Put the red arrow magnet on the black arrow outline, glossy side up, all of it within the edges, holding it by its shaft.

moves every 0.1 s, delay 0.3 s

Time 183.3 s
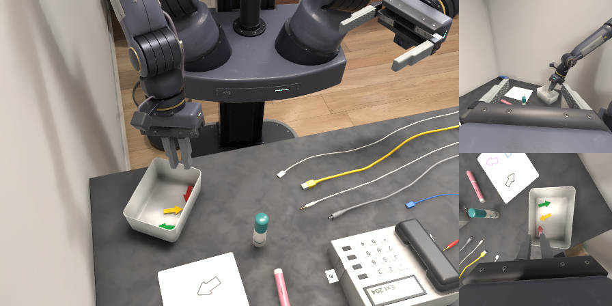C553 R473671370511596473404517521018e438560435 L553613389417507445445504583110e590556478

R499506501504499501500
R499504501503500501500
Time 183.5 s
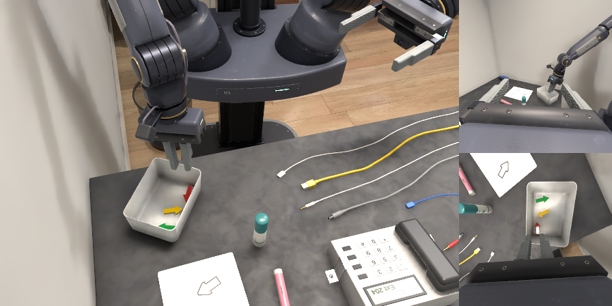C553 R473673371509598483403512519018e439561431 L553613389417507445445504583110e590556479

hold
hold
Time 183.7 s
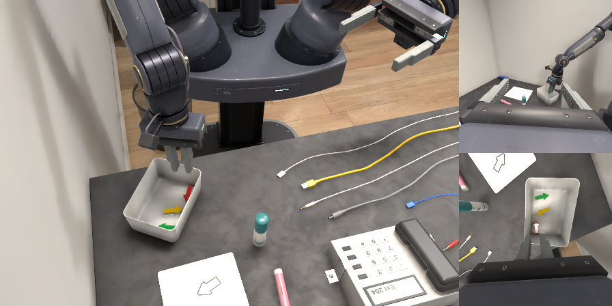C553 R473675371508599488402510519018e440563428 L553613389417507445445504583110e590556479

hold
hold
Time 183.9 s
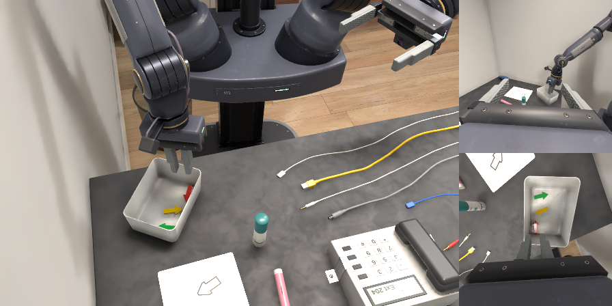C553 R473676371507599490402509519018e440563426 L553613389417507445445504583110e590556479

hold
R500499502
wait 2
R500501501
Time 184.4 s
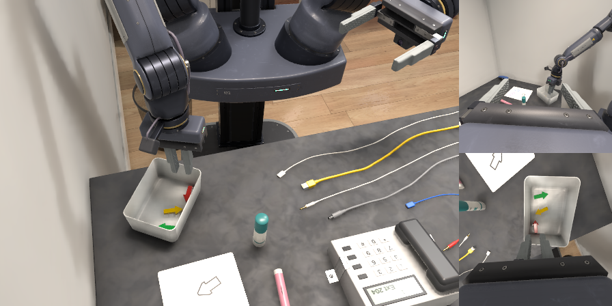C553 R473676371507599489402509519018e440563426 L553613389417507445445504583110e590556479

R500508502
R500518502
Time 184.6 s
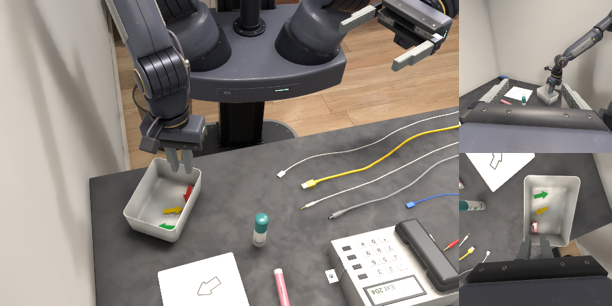C553 R473675371507599489402509519018e440563426 L553613389417507445445504583110e590556479

R501529502500499499500e500513478
R503536502e501517473
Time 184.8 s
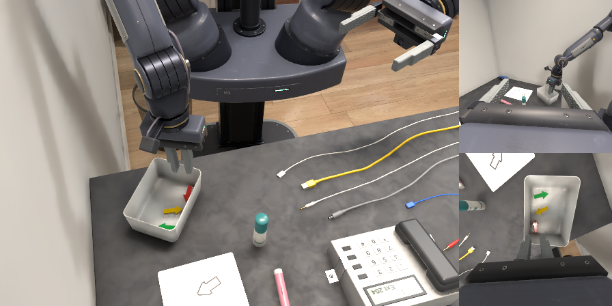C553 R473676371507599489402509519018e440563426 L553613389417507445445504583110e590556479

R503531502
R502521502500500500500
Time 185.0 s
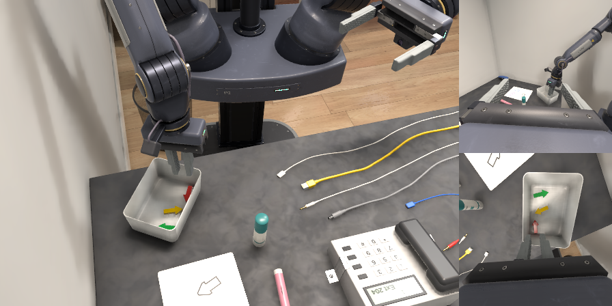C553 R473679372507599489402509519018e441564424 L553613389417507445445504583110e590556479

R501511501
R501505500
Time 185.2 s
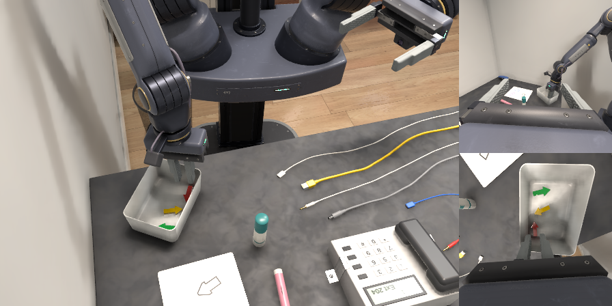C553 R474687372508599490402510518018e441568418 L553613389417507445445504583110e590556478

hold
hold
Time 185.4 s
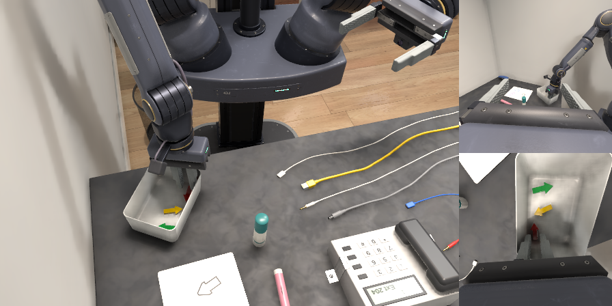C553 R474692372508599490402510518018e442570414 L553613389417507445445504583110e590556479

hold
R500500501
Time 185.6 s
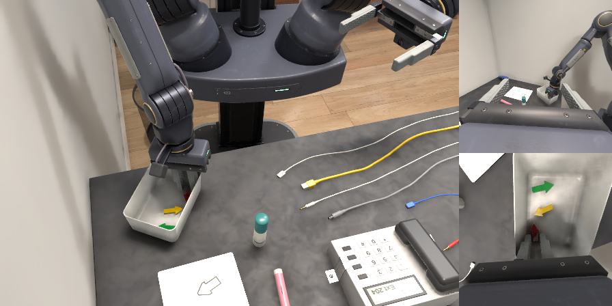C553 R475694372508599490402509518018e443571413 L553613389417507445445504583110e590556479

R500502502500501500500
R500504502
R500504501
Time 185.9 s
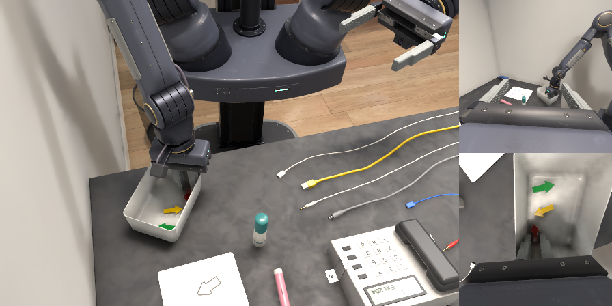C553 R475694372508599490402510518018e443571413 L553613389417507445445504583110e590556479

R500503500
R500502500
